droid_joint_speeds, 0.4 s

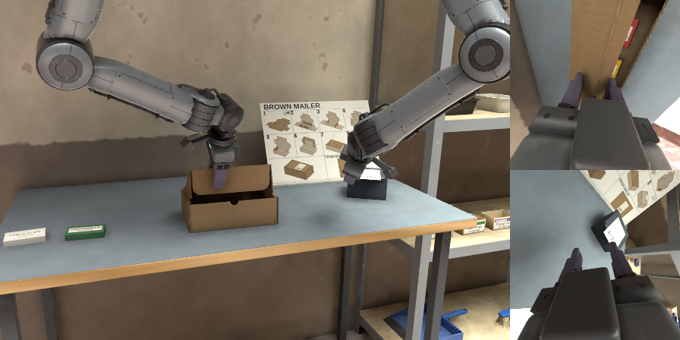R joints -34 20 -22 96 39 -13 -39, 314 -337 131, 76 -32 -56, 31 -58 75, 53. L joints 22 26 -88 96 20 -68 -21, 356 43 135, 50 0 -87, -87 1 -50, 45. Torso joints 695. Base. Camera -779 305 467, 92 -30 -26, -31 -95 0

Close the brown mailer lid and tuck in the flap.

[0.36, 0.10, 0.00, -0.35, 0.04, -0.19, -0.49, 0.43, 0.00, 0.00, 0.00, 0.00, 0.00, 0.00, 0.00, 0.53, 0.000, 0.000, 0.000, 0.000]
